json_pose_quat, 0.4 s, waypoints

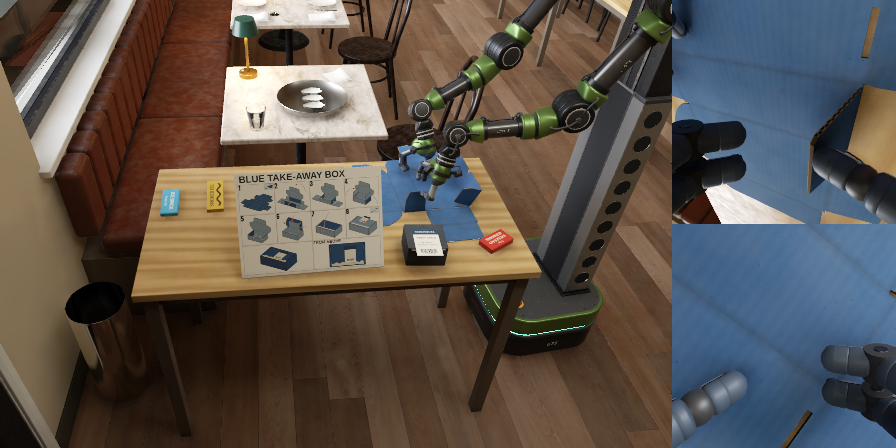R 607 -85 9, 30 7 -95, 62 -77 14, 43, tips 0 -31 129, 12 30 130, -12 30 131. L 638 78 73, 27 -43 -86, 17 90 -40, 38, tips 0 25 129, 12 -30 130, -12 -30 130. Base. Camera 1265 1473 1173, -18 -74 -65, -98 21 3
{"right": {"position": [0.607, -0.085, 0.009], "rotation": [0.019, 0.928, 0.339, 0.155], "gripper": 0.043, "thumb": [0.000, -0.031, 0.129], "index": [0.012, 0.030, 0.130], "middle": [-0.012, 0.030, 0.131]}, "left": {"position": [0.638, 0.078, 0.073], "rotation": [0.151, 0.052, 0.963, -0.217], "gripper": 0.038, "thumb": [0.000, 0.025, 0.129], "index": [0.012, -0.030, 0.130], "middle": [-0.012, -0.030, 0.130]}, "base": [0.000, 0.000, 0.000]}

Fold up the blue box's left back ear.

{"right": {"position": [0.599, -0.086, -0.007], "rotation": [0.032, 0.927, 0.342, 0.153], "gripper": 0.060, "thumb": [0.000, -0.047, 0.135], "index": [0.012, 0.030, 0.131]}, "left": {"position": [0.639, 0.043, 0.034], "rotation": [0.142, 0.071, 0.931, -0.329], "gripper": 0.044, "thumb": [0.000, 0.032, 0.130], "middle": [-0.012, -0.030, 0.131]}, "base": [0.000, 0.000, 0.001]}
